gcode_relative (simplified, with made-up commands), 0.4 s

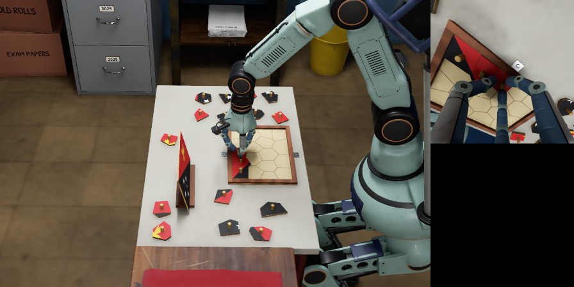R 403 -45 29, 0 0 -100, 16 -99 0, 20, tips 0 -19 146, 15 8 146, -16 9 146. Base. Camera 486 1253 1178, -1 -75 -66, -100 0 1

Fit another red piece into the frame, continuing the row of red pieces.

G91 G1 X22.0 Y-6.8 Z30.2 A0.2 B0.3 C1.3 S10.1
M100 (thumb) 0.0 4.5 -1.3
M100 (index) -6.5 -2.8 -2.6
M100 (middle) 6.0 -3.8 -2.5
